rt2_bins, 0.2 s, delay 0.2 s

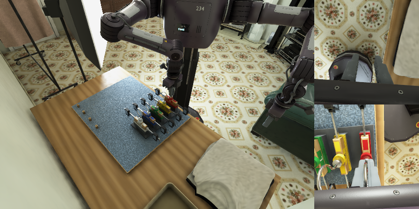R 298 -42 887, 0 0 -100, -85 53 0, 4. L 427 431 928, 0 0 -100, 85 -53 0, 29. Base. Camera 1007 43 1542, -67 -16 -73, -24 97 0

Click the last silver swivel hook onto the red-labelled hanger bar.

0 128 128 125 128 128 128 216 128 128 128 128 128 128 188 128 128 128
